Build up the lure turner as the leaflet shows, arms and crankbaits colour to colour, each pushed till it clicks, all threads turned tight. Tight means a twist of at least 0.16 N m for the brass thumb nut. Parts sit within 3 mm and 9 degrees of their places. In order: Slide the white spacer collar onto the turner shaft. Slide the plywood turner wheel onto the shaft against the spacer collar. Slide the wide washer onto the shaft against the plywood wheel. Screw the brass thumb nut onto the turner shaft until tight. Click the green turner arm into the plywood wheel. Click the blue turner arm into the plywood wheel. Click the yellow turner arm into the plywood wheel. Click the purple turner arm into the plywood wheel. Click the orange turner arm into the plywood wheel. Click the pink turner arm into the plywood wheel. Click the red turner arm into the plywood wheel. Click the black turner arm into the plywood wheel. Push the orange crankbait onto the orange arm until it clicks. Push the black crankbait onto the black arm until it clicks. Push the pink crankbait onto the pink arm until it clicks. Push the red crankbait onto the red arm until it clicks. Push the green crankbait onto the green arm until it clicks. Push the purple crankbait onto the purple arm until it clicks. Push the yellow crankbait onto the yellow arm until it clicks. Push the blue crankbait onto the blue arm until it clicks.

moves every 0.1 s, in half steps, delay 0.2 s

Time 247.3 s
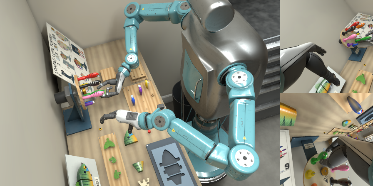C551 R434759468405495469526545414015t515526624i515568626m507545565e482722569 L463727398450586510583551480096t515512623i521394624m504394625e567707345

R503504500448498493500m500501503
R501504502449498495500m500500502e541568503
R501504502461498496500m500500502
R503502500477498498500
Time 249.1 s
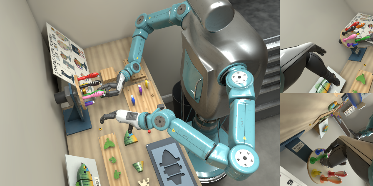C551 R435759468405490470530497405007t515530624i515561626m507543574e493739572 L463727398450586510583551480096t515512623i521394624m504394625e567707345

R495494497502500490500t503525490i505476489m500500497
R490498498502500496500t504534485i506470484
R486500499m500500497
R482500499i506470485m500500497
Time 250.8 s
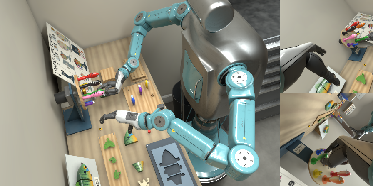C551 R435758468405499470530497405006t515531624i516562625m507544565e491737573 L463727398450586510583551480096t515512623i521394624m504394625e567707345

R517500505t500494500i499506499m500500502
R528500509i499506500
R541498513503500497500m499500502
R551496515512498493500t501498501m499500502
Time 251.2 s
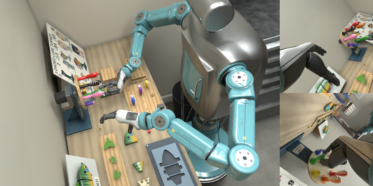C551 R438758469405499470530497405013t515527624i515566625m507544567e493736574 L463727398450586510583551480096t515512623i521394624m504394625e567707345

R549492517524496488500i500501500m500500502
R545488515536494481500m500500502
R541486513545492476500m500500502
R540488511550490475500m500500502
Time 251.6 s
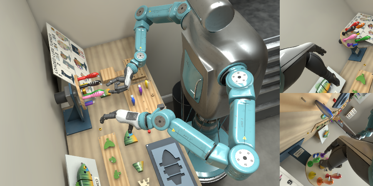C551 R448757473406512469532509406017t515525624i515569625m507544569e491727579 L463727398450586510583551480096t515512623i521394624m504394625e567707345

R537492511551488474500m500500502
R534494511550484473500m500500502e464390475
R532494510549482471500m500500502e469384468
R528496509547480469500m500500502e475384456
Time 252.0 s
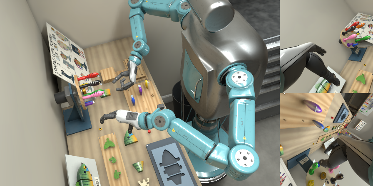C551 R457756475413539469545534417017t515525625i515569625m507543571e484707577 L463727398450586510583551480096t515512623i521394624m504394625e567707345

R525498508546476471500m500500502e480386447
R522500508544474472500e489396445
R519498508543474470500e490428446
R521500506542472469500e487466449
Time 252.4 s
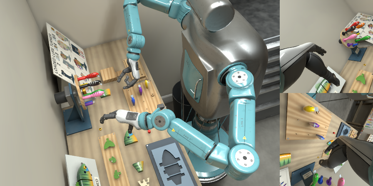C551 R463757478428564473565547440016t515525625i515569625m507543574e480684568 L463727398450586510583551480096t515512623i521394624m504394625e567706346

R522500505539468469500
R525502505536466468500
R525502505532464466500
R523502507529462466500
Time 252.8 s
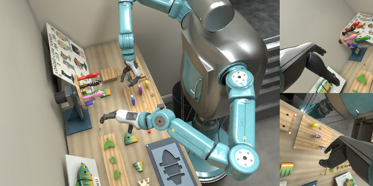C551 R468757480450584481585544470016t515525625i515569625m507543574e477680558 L463727398450586510583551480096t515512623i521394624m504394625e567706346

R523504507528462467500
R523506507524464470500
R521510506521466472500e487518449
R521516506520470474500e489518452
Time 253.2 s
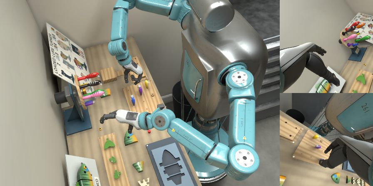C551 R474759481475596489597525502016t515525625i515569625m507543574e473684548 L463727398450586510583551480096t515512623i521394624m504394625e567706346

R521522506517474476500e491522454
R521528506512478480500
R521530506509482485500
R518530506507486489500
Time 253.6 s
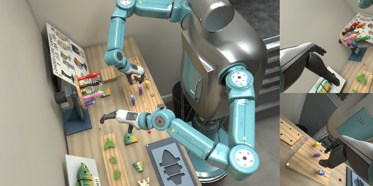C551 R479763483494600497597506524016t515525625i515569625m507543574e471688539 L463727398450586510583551480096t515512623i521394624m504394625e567707345

R511524504505492493500
R507514502
R503506500
R501502502500500500500
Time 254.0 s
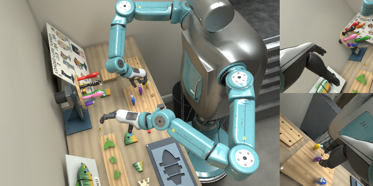C551 R482768484500600500595500530016t515525625i515569625m507543574e471692536 L463727398450586510583551480096t515512623i521394624m504394625e567707345

R500500500
hold
hold
R500514500
R500528500
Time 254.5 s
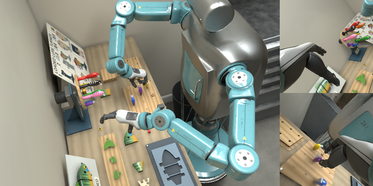C551 R483768484500600500595500530016t515525625i515569625m507543574e471693536 L463727398450586510583551480096t515512623i521394624m504394625e567707345

R500536500e499516493
R500536500498500501500e499514493
R500530500
R500522500
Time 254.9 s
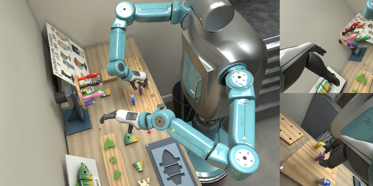C551 R483774484500600500595500530016t515525625i515569625m507543574e470696535 L463727398450586510583551480096t515512623i521394624m504394625e567706345

hold
R500504500
hold
hold
